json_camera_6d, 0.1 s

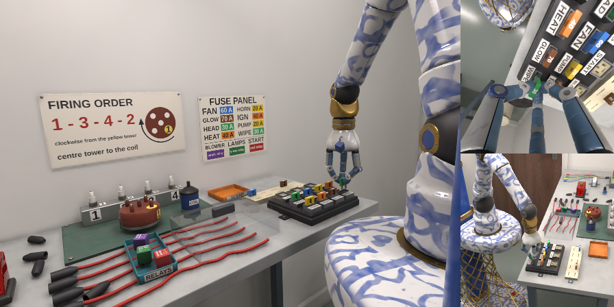R 328 76 764, 6 97 22, -53 -15 83, 0, tips 0 -12 144, 5 3 145, -5 3 144. Base. Camera 304, -6 -98 -17
{"arm": {"position": [0.328, 0.076, 0.764], "rotation": [-0.846, 0.168, -0.506, -0.530, -0.152, 0.835], "gripper": 0.000, "thumb": [0.000, -0.012, 0.144], "index": [0.005, 0.003, 0.145], "middle": [-0.005, 0.003, 0.144]}, "base": [0.000, 0.000, 0.000]}

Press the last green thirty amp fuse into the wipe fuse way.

{"arm": {"position": [0.328, 0.081, 0.766], "rotation": [-0.841, 0.141, -0.522, -0.540, -0.185, 0.821], "gripper": 0.052, "thumb": [0.000, 0.022, 0.117], "index": [-0.035, -0.020, 0.095], "middle": [0.034, -0.020, 0.096]}, "base": [0.000, 0.000, 0.000]}
